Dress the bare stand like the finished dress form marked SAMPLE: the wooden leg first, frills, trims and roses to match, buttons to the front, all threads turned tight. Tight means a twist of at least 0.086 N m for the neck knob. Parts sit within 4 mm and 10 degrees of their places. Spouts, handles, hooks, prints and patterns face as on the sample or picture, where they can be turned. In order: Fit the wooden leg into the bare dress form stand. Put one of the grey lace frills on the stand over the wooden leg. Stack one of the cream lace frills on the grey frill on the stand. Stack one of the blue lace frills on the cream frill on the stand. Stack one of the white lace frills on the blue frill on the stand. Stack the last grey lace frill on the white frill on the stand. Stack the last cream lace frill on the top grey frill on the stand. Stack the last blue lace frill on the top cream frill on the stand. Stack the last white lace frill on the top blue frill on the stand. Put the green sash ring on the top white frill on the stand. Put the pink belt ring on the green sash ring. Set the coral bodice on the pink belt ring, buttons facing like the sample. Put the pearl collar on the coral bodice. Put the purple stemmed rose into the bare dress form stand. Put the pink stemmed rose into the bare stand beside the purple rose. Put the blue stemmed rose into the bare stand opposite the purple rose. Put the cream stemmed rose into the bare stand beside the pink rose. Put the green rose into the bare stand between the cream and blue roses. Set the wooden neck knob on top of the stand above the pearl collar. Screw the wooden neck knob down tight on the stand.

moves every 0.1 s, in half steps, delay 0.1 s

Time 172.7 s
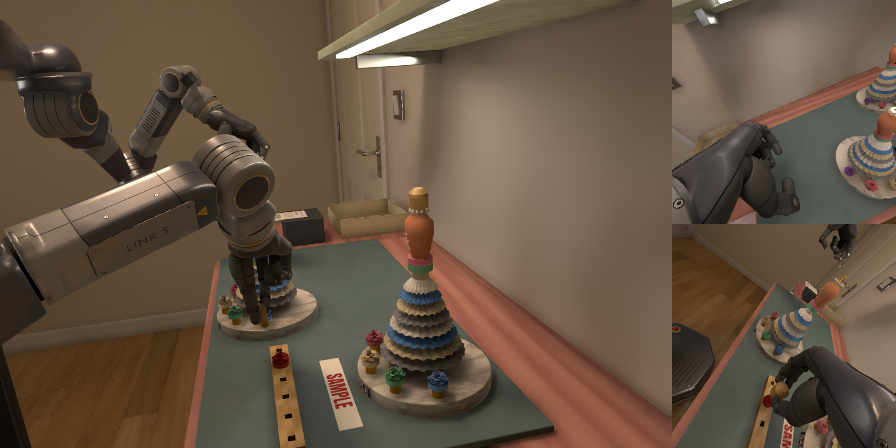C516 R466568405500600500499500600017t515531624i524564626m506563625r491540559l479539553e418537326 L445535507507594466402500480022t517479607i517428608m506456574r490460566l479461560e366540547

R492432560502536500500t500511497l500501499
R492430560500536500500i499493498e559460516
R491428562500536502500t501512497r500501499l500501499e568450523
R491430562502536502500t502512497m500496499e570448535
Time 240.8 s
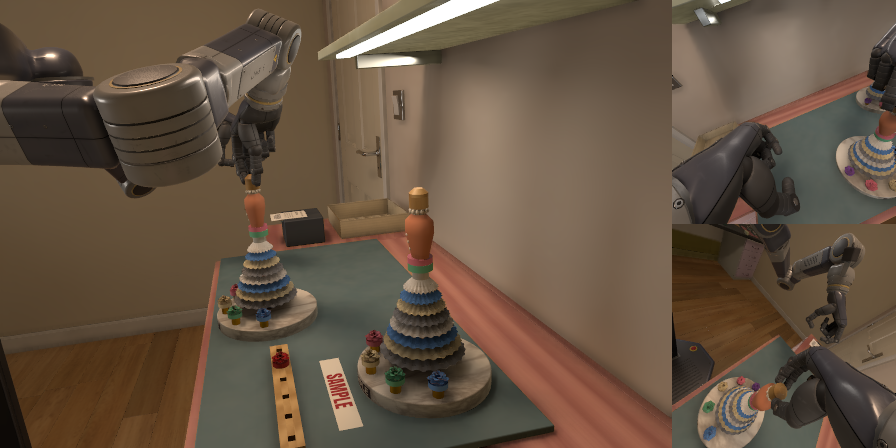C516 R460531454500600500451500587018t515529624i524563625m506562625r490541564l479539558e459503361 L445535507507594466402500481022t517479607i517428608m506456574r490460566l479461560e367540548

R499498496500560498500m500492497r500500497l501500497
R499498496500586498500r500500497e482464446
R497498496502592500500i498491497r500500497l500500498
R498498498502590500500t503515496r500500497l500500498e484432474
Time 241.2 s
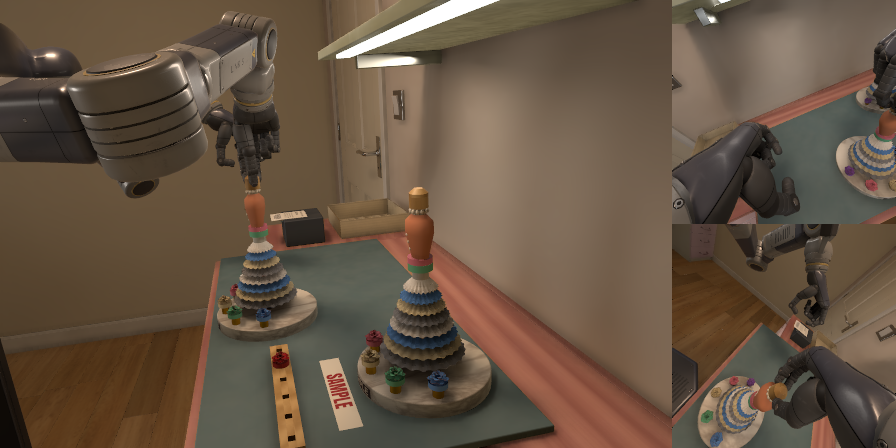C516 R460531454500600499488501599017t514530624i525562625m506562625r490540561l480539555e456499354 L445535507507594466402500481022t517479607i517428608m506456574r490460566l479461560e366540548

R498498498500588500500
R498498498500588500500t505515496r500501498l500501498e503452522
R498498498500590500500
R498498498502592500500
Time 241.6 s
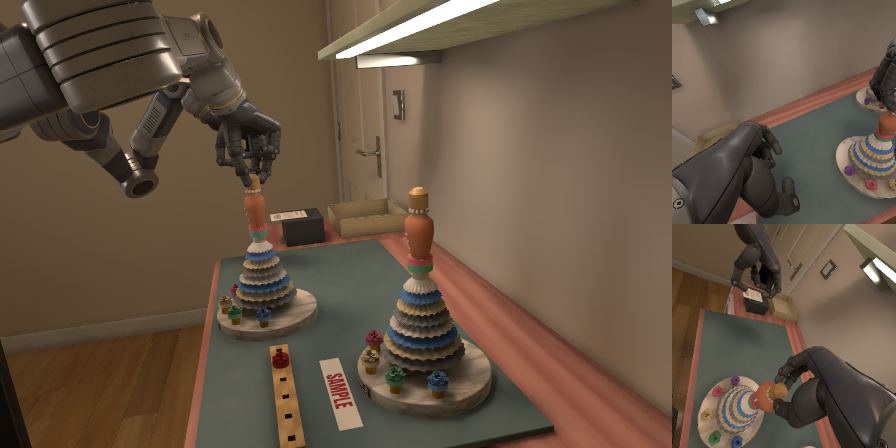C516 R460532453500600499553501585017t512530624i525562625m506562625r491540558l479539553e455486353 L445535507507594466402500481022t517479607i517428608m506456574r490460566l479461560e366540548

R498498500500594500500t508515496r499501499l500501499
R498498500500596500500
R498498500500596500500e505464604
R498498500500596500500t510516495r500501499l500501499
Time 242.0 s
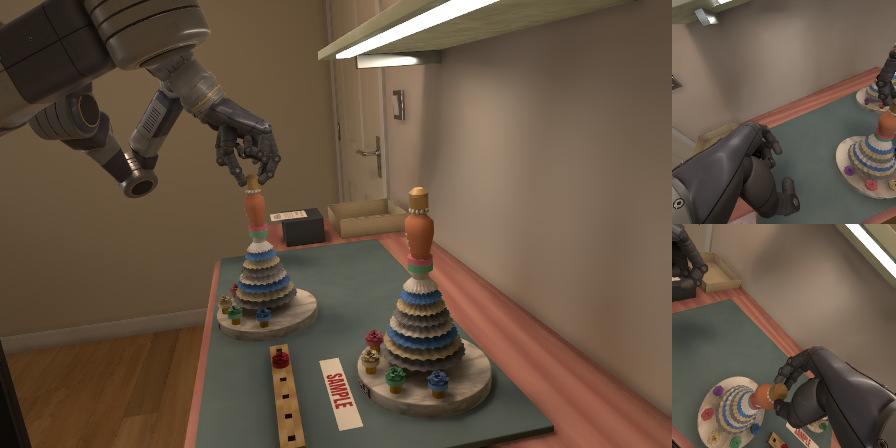C516 R460532453500600500595500531016t511530624i525561625m506561625r490542557l478541551e457477370 L445535507507594466402500481022t517479607i517428608m506456574r490460566l479461560e366540548

R498498500500596500500e494478598
R498498502500586500500
R499498504500552500500t513516495i497491497r500501500
R498500502i497490497m500499500
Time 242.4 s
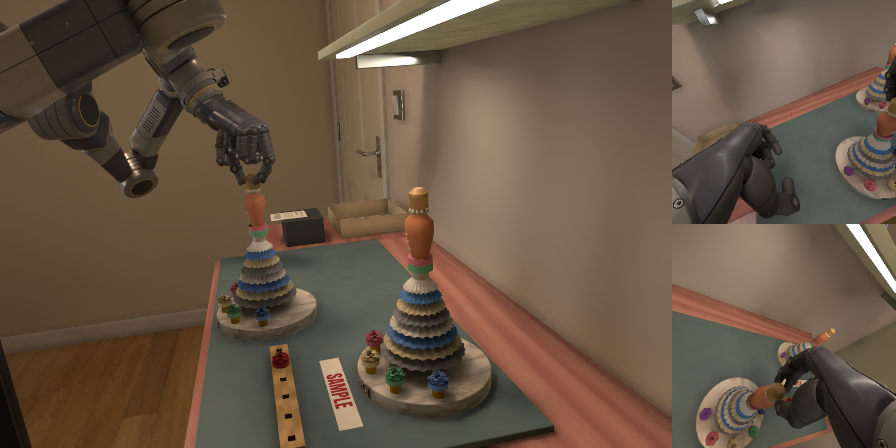C516 R460531453500600500593500463013t511531623i525562625m506556623r490542556l478542551e457472390 L445535507507594467402500481022t517479607i517428608m506456574r490460566l479461560e366540548

R500500500500504502500
Rm500499499
hold
Rt505514496i499491497m500497499
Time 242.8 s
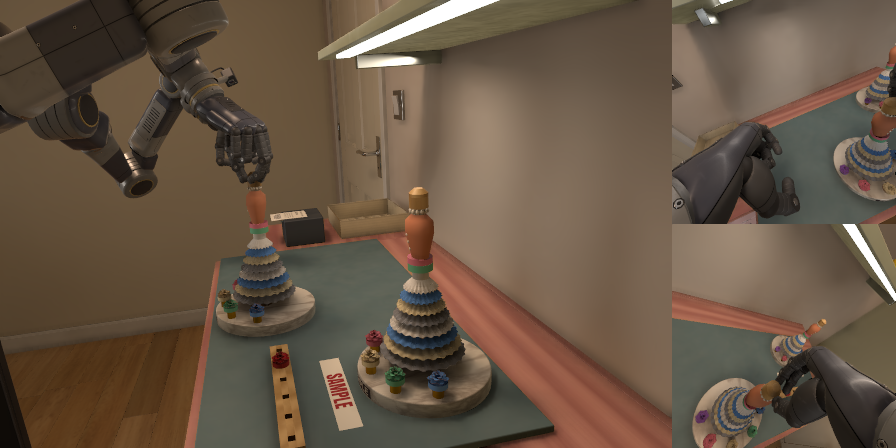C516 R459531454500600500590500456010t517533623i523560625m506555623r490543556l478542550e457473392 L445535507507594466402500480022t517479607i517428608m506456574r490460566l479461560e366540548

Rt503510497m500498500
Rt498507498i500497499m500498500
Ri500497500
Rt501505499m500498500
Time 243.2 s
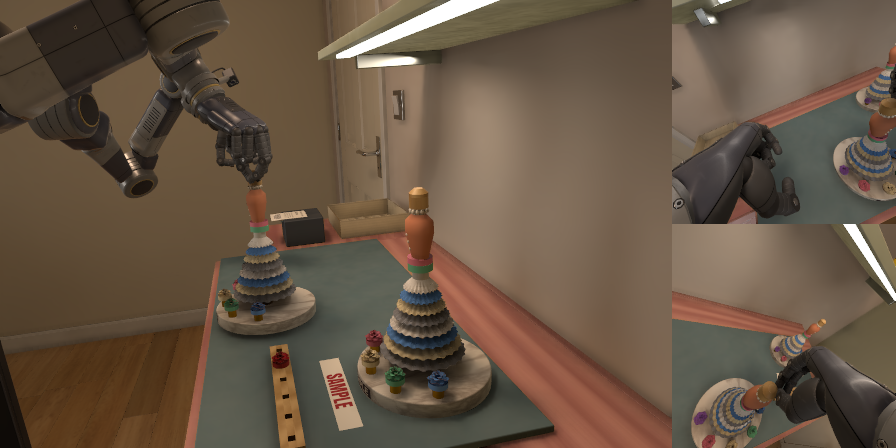C516 R460531453501600500589499455000t516543621i522554623m506552622r490543556l478542550e457473392 L445535507507594466402500481022t517479607i517428608m506456574r490460566l479461560e366540548

Rt502506499i500496500
R498502500t502506498m500497499
R498502498t502507498i499495499m500496499
R496504499t502507498i499495498
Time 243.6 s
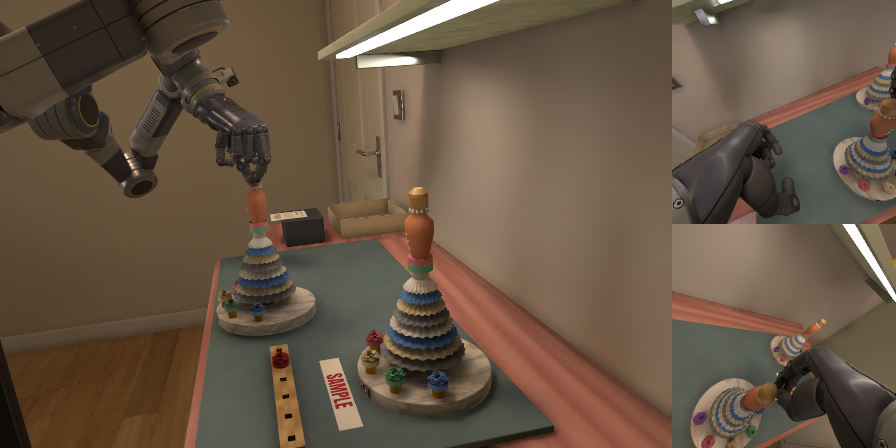C516 R460531453501600500589499455000t515544621i523553624m506552623r490543556l478542550e457473392 L445535507507594466402500481022t517479607i517428608m506456574r490460566l479461560e366540548

R496504499i499495498m500496499
R495504497t502508497i499494498m499495498
R495504497500498502500
Rt502507497i499495498m500497498l500500501
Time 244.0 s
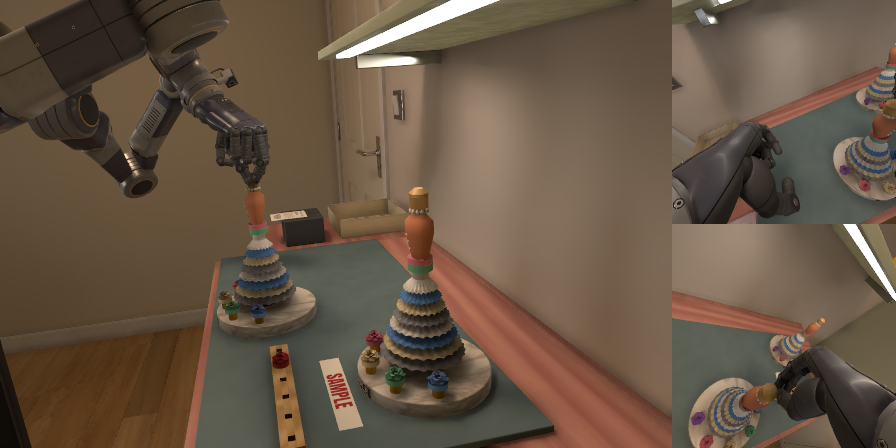C516 R459531452501600500589499455000t514544622i523552624m506551623r490543556l478542550e457473391 L445535507507594466402500481022t517479607i517428608m506456574r490460566l479461560e366540548

R496502503t501497500i501504500m501506501r500499502l501499503
R496502503500500502500t501482503i502516502m501515502r500498506
Rt501473503i501519501m501525502r500496507l500499505
Rt502472502i500519500m500520501r500498507l500499504
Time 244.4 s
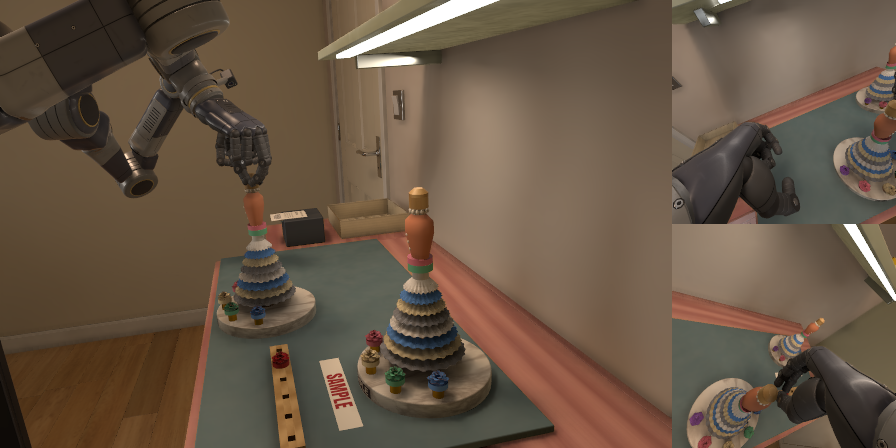C516 R460532451501600500589499455011t512536623i524562626m507561625r490541560l479541553e457473390 L446535507507594466402500481022t517479607i517428608m506456574r490460566l479461560e366540548

Rt504479500
Rt501494500i500506500l500500502
Rt500501500l500500502
hold
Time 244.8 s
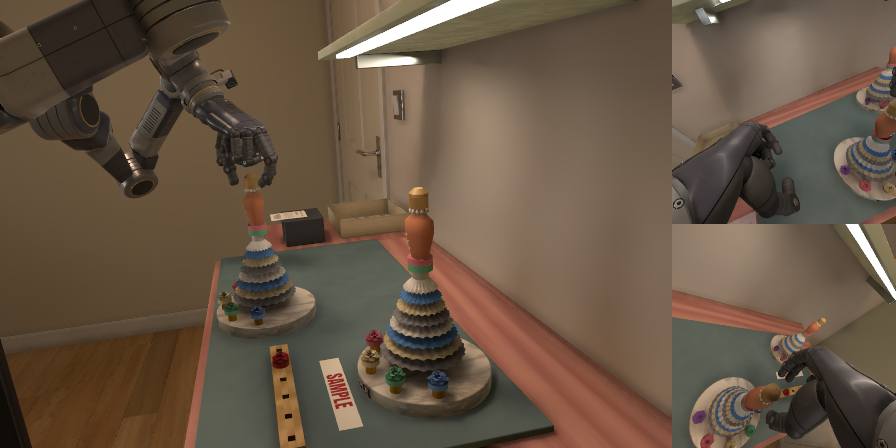C516 R459532452500600500590500455050t516513624i524577625m507577625r490540566l478540558e457473391 L445535508507594466402500480022t517479607i517428608m506456574r490460566l479461560e366540548

R497500494t499503500
hold
Rl501499501
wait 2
R498500498500494500500e497494496
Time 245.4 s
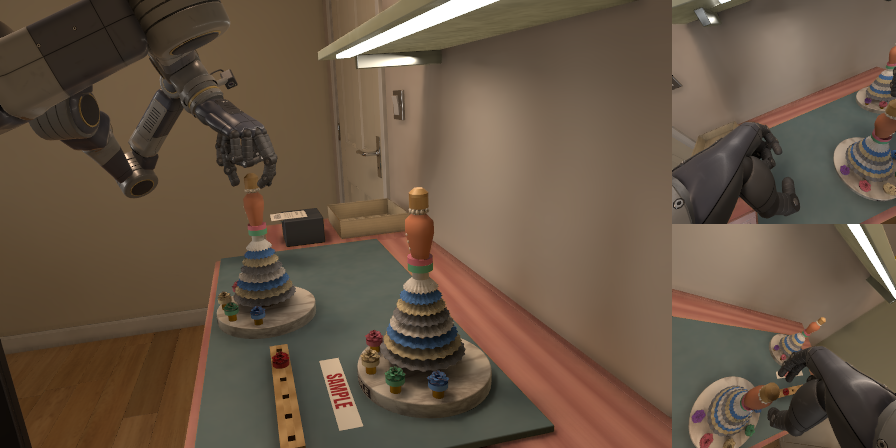C516 R459532452500600500590500455046t515516624i524577625m507577625r490540566l479539559e457473390 L445535508507594466402500481022t517479607i517428608m506456574r490460566l479461560e366540548

R498500500500486500500
R496498503500478500500
R497496505500472500500
R497496506502468500500
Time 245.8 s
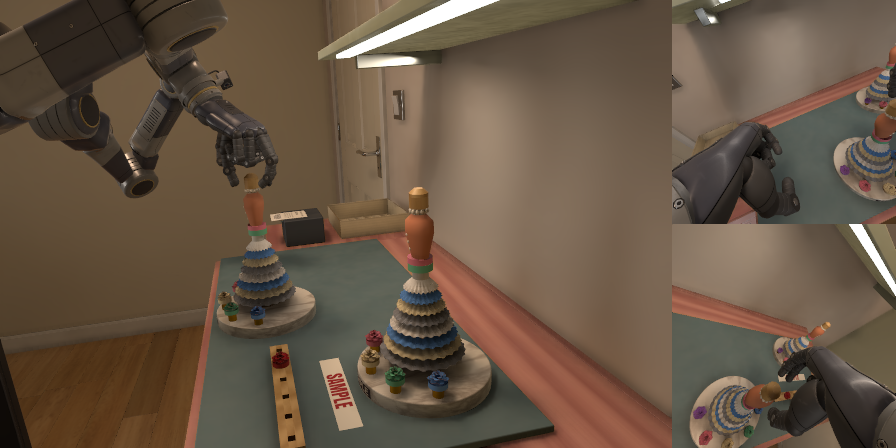C516 R459532452500600499593500464046t515516624i524577625m507577625r490540566l479539560e457472389 L445535508507594466402500481022t517479607i517428608m506456574r490460566l479461560e366540548

R497498508502466500500
R499498508500466500500e499496478
R499498506500470500500t500504500i500496500m500496500
R497498505502476500500t500503500i500498500m500499500
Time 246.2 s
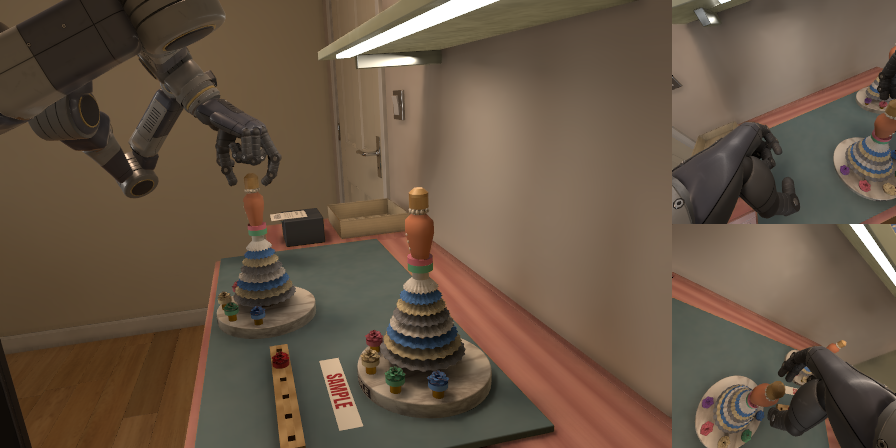C516 R459532455500600500599500489046t515516624i524577625m507577625r490540566l479539560e457472384 L445535507507594466402500481022t517479607i517428608m506456574r490460566l479461560e366540548

R496498501502484500500t501509499i499496499m500496499r500501498l500500498
R498498498t500501500i500499500m500499500r500501500l500500501
R500500498500498500500t500506500i500497500m500496500r500500499l500500499
Rt500498501i500499501m500499501r500500501l500500501
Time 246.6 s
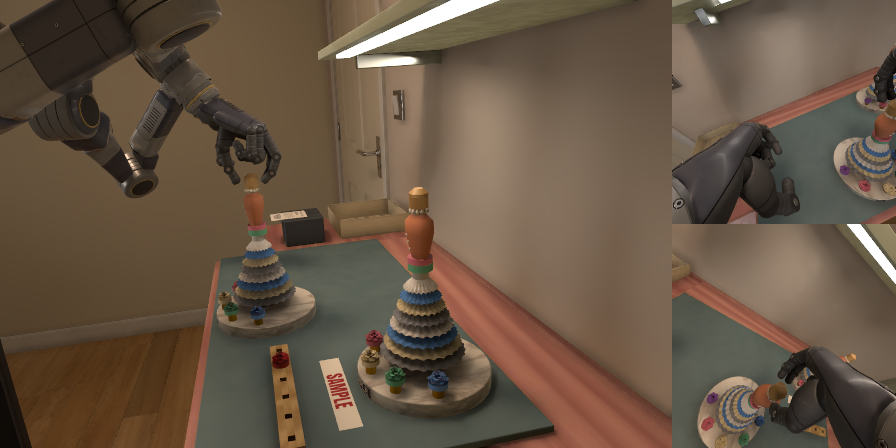C516 R459531456500600500600500502036t515523624i523573625m506573625r490540565l479539559e457472381 L445535507507594466402500481022t517479607i517428608m506456574r490460566l479461560e366540548

Rt500504500i500498500m500498500l500500499
Rt500497500i500501500m500501500l500500501
hold
R498498498i500501500
hold
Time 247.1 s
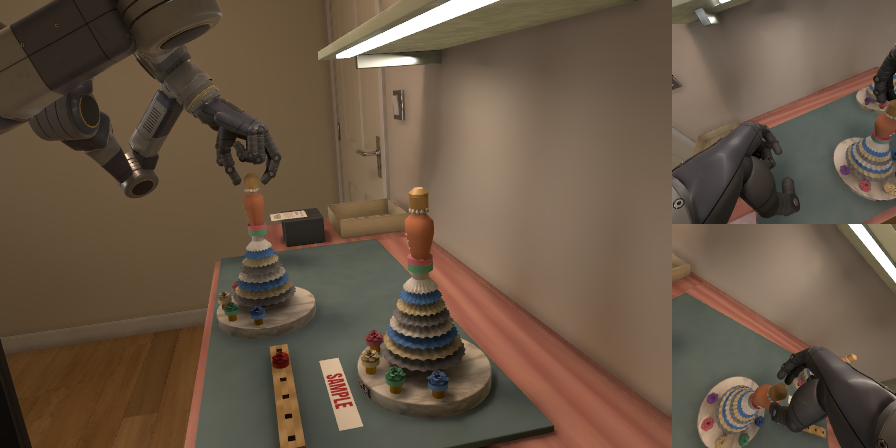C516 R459532456500600500600500502036t515522624i524573625m506572625r490540566l479539560e457472381 L445535508507594466402500481022t517479607i517428608m506456574r490460566l479461560e366540548

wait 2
Rt500505500i500495500m500495500
hold
Ri500495500m500495500
Rt500503500i500495500m500495500
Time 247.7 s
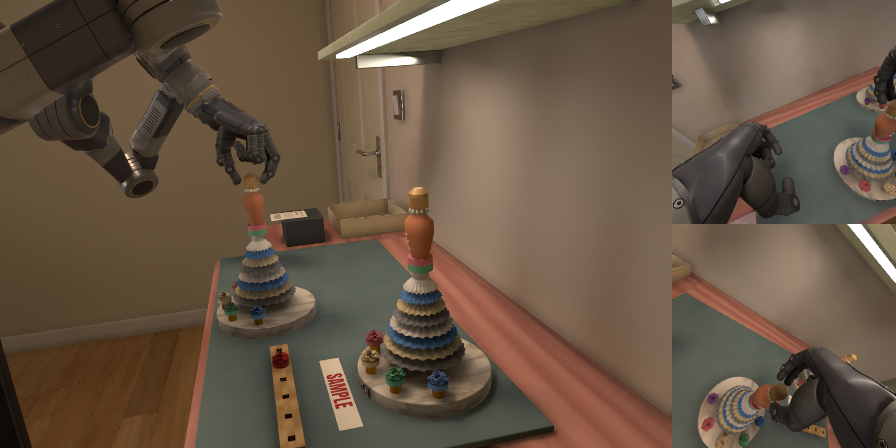C516 R459532456500600500600500502030t515524624i524569625m506569625r490540566l479539560e457472381 L445535508507594466402500481022t517479607i517428608m506456574r490460566l479461560e366540548

Rt500503500i500495500m500495500
Rt500503500i500495500m500495500
Rt500504500i500495500m500495500
Ri500501500m500500499
